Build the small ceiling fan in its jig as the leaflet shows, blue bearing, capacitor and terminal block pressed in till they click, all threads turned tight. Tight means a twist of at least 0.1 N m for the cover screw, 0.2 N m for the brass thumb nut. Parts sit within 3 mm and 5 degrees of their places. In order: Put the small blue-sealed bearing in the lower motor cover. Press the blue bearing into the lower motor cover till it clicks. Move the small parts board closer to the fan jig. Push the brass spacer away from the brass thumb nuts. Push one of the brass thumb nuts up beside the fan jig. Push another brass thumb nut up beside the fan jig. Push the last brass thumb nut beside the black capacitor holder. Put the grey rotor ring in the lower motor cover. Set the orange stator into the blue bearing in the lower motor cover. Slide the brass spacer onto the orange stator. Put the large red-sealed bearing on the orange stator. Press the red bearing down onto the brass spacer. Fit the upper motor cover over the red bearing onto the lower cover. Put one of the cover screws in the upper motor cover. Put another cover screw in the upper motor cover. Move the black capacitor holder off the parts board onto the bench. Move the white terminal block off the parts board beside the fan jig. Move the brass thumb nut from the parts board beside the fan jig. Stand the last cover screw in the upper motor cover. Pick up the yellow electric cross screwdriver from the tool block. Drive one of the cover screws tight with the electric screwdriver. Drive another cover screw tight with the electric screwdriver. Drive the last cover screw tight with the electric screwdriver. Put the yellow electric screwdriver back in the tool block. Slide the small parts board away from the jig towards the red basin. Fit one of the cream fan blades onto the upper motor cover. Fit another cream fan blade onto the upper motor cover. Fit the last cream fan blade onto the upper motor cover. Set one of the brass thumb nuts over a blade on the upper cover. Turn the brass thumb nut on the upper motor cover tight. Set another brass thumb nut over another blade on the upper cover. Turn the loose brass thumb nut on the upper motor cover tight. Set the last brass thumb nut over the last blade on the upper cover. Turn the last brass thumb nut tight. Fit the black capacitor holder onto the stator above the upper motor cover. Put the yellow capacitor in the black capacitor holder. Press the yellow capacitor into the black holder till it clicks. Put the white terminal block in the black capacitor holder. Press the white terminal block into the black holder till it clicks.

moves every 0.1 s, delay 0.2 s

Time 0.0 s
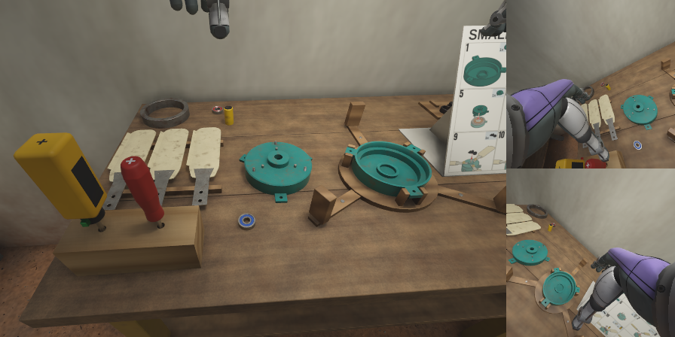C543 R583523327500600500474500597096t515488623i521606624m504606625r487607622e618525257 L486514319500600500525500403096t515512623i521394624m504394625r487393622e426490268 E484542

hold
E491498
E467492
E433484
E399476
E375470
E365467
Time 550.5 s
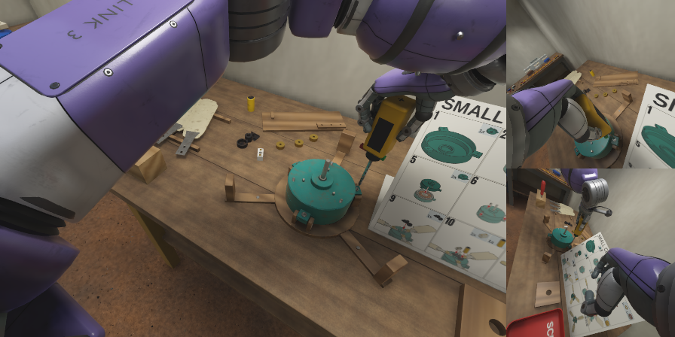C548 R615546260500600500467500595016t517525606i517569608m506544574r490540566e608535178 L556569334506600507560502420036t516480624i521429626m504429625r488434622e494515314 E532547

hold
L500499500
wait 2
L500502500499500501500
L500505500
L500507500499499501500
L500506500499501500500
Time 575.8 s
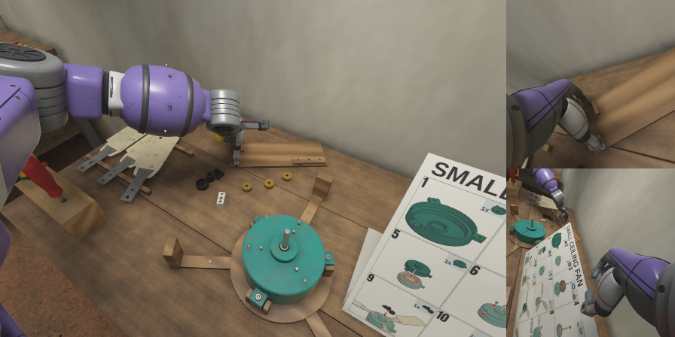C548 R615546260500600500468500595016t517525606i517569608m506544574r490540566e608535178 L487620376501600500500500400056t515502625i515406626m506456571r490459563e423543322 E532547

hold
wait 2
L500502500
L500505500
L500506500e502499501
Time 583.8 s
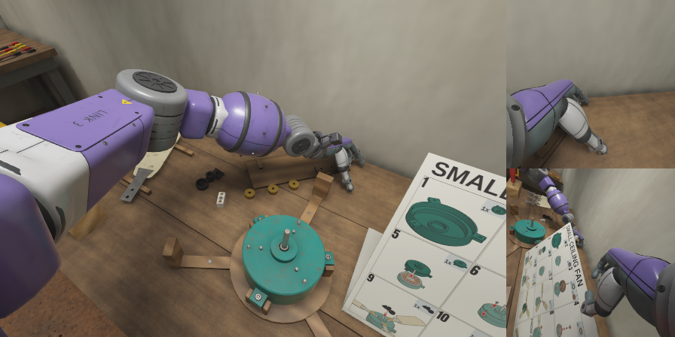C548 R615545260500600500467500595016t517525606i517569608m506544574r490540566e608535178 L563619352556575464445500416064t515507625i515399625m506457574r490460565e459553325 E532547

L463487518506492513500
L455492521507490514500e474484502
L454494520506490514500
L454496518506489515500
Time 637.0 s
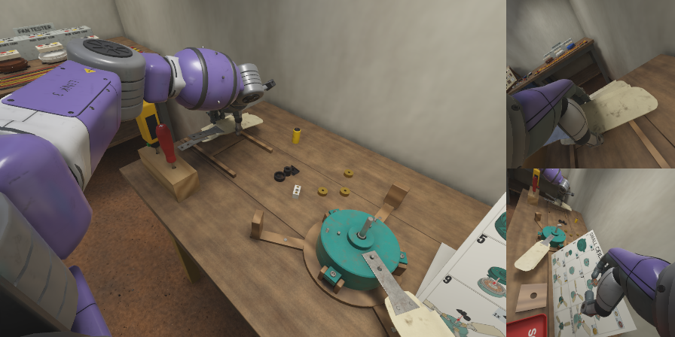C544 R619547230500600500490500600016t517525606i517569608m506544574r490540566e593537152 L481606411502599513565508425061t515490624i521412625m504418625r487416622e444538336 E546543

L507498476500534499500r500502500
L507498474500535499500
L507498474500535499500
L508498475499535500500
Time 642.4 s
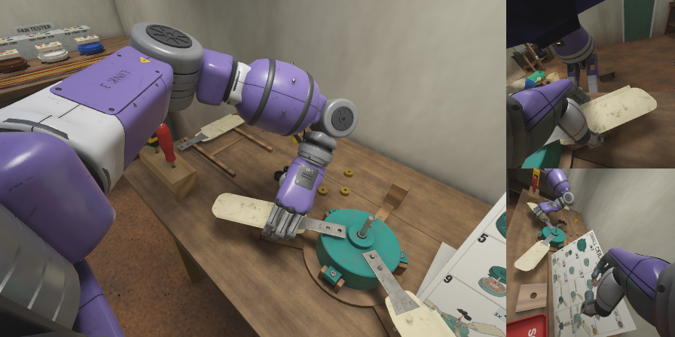C544 R619547230500600500490500600016t517525606i517569608m506544574r490540566e593537153 L508606324470595505529504596060t515490624i521412625m504418625r487419621e466536337 E546543

L501504500
L500501500
hold
hold
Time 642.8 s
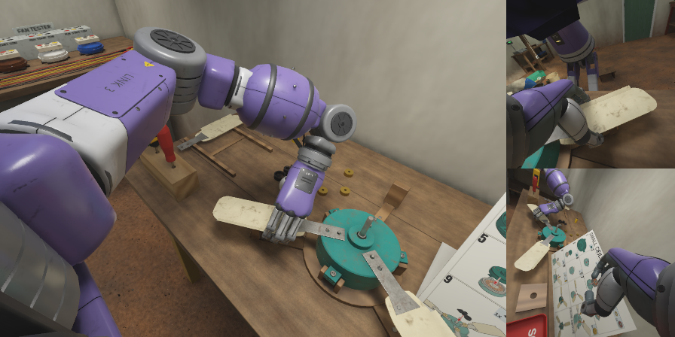C544 R619547230500600500490500600016t517525606i517569608m506544574r490540566e593537153 L508609324470595505529504596060t515490624i521413625m504418624r487419621e467537337 E546543

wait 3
Lt501494500i499506500
Lt500499500i500501500r500501500
Lt500501500i500499500m500499500r500499500
Lt500501500i500498500m500498500r500498500
Lt500502500i500498500m500497500r500497500
Lt500502500i500498500m500496500r500496500
Lt500509500i500492500m500490500r500488500
Lm500490501r500488500
Li500496500r500491500
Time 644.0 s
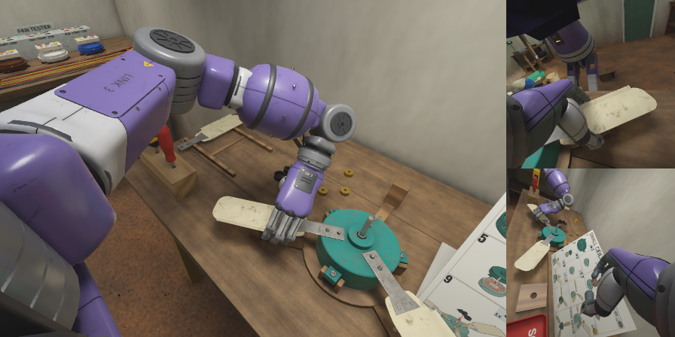C544 R619547230500600500490500600016t517525606i517569608m506544574r490540566e593537153 L508609324470595505529504596067t515494624i521409625m504414624r487415621e467537337 E546543

Li500501500
L500496500i500502500m500499500
L500489500
L500480500
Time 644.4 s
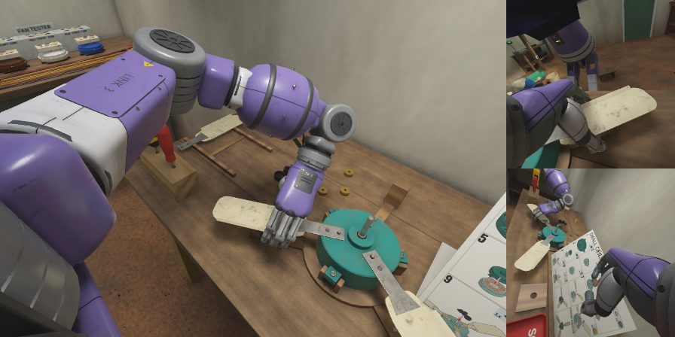C544 R619547230500600500490500600016t517525606i517569608m506544574r490540566e593537153 L508609324470595505529504596082t515502624i521404625m504405625r487404621e467537337 E546543

L500473500
L500472500
L500478500e498489500
L500486500e500492500
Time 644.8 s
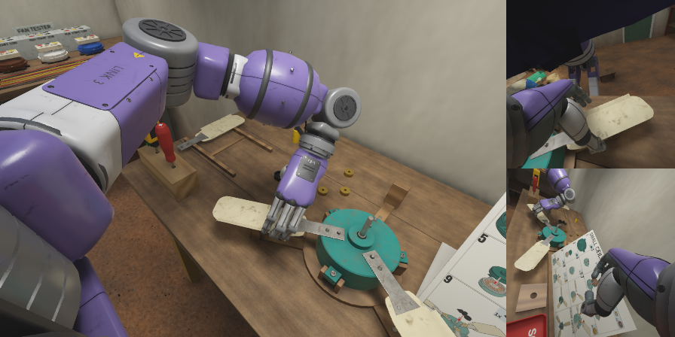C544 R619547230500600500490500600016t517525606i517569608m506544574r490540566e593537153 L508600324470595505529504596082t515502624i521405625m504405625r487404621e465534337 E546543

Le501496500
hold
hold
L500500500 B501501500
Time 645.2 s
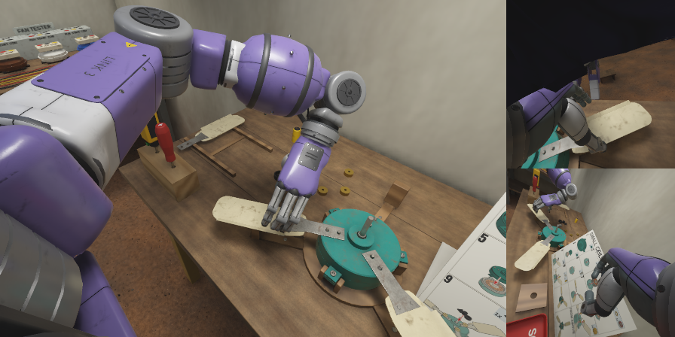C544 R619547230500600500490500600016t517525606i517569608m506544574r490540566e593537153 L508595324470595505529504596082t515502624i521404625m504405625r487404621e464531337 E546543

B502504500
B504509500
B506514500
B508519500
B510524500
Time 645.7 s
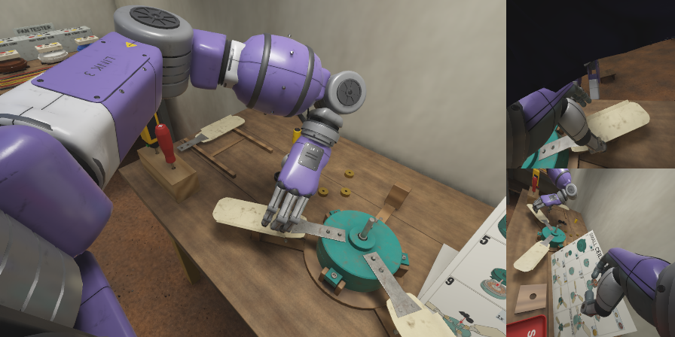C544 R619547230500600500490500600016t517525606i517569608m506544574r490540566e593537153 L508594324470595505529504596082t515502624i521404625m504405625r487404621e464531337 E546543

B511528500
B513531500
B514533500
B516536500
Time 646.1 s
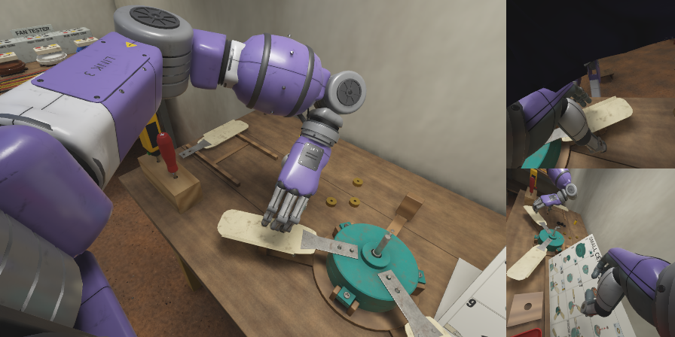C544 R619547230500600500490500600016t517525606i517569608m506544574r490540566e593537153 L508594324470595505529504596082t515502624i521404625m504405625r487404621e464531337 E546543

B516537500
B516539500
B516539500
B516539500
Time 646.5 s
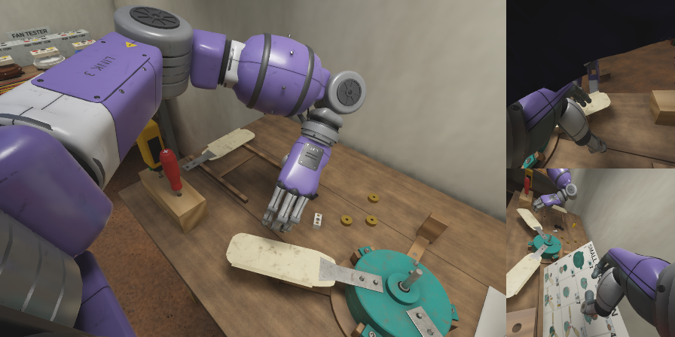C544 R619547230500600500490500600016t517525606i517569608m506544574r490540566e593537153 L508595324470595505529504596082t515502624i521404625m504405625r487404621e464531337 E546543

B516538500
B515535500
B515534500
B513531500
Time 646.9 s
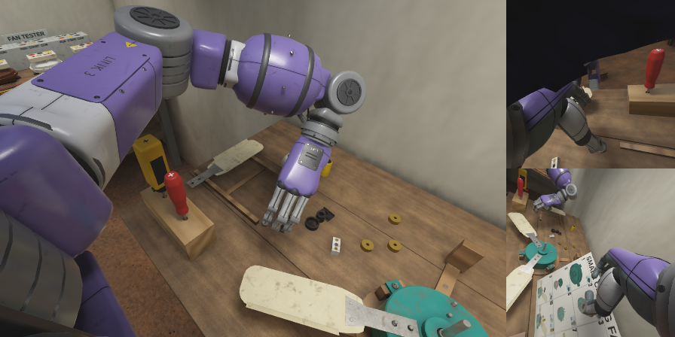C544 R619546230500600500490500600016t517525606i517569608m506544574r490540566e593537152 L508595324470595505529504596082t515502624i521404625m504405625r487404621e464531337 E546543

B512528500
B510524500
B508520500
B507516500
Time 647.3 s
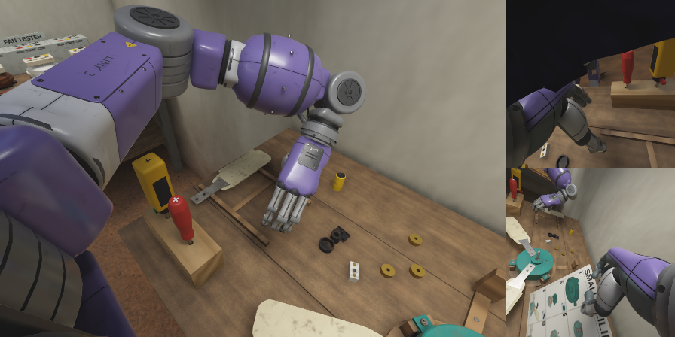C544 R619547230500600500490500600016t517525606i517569608m506544574r490540566e593537152 L508595324470595505529504596082t515502624i521404625m504405625r487404621e464531337 E546543

B505511500
B503506500
hold
hold
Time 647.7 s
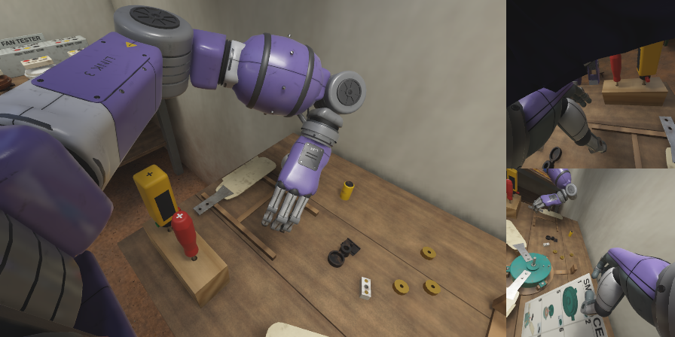C544 R619546230500600500490500600016t517525606i517569608m506544574r490540566e594537152 L508595324470595505529504596082t515502624i521404625m504405625r487404621e465531337 E546543

hold
hold
hold
E492503
